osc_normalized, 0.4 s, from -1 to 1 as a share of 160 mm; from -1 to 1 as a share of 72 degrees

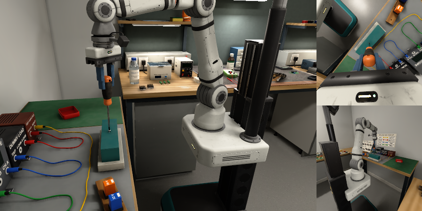R 525 186 265, 1 0 -100, 66 75 1, 31. Base. Camera 478 882 481, -17 -90 -39, -98 17 2

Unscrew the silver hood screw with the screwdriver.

[0.006, 0.004, 0.025, 0.002, 0.003, -0.582, 0.62, 0.000, 0.000, 0.000]
